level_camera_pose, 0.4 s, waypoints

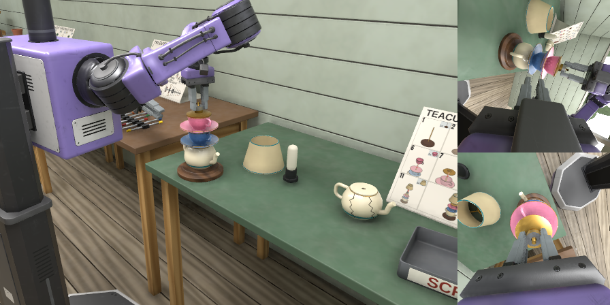R -95 355 1204, 0 100 0, -89 0 -46, 29. L -243 408 1294, 78 40 -49, 34 -92 -21, 14. Base. Camera 594, 0 40 92, 100 0 0
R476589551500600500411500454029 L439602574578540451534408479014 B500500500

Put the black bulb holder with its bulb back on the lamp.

R476589551500600501416500553015 L439602574578539451533408480014
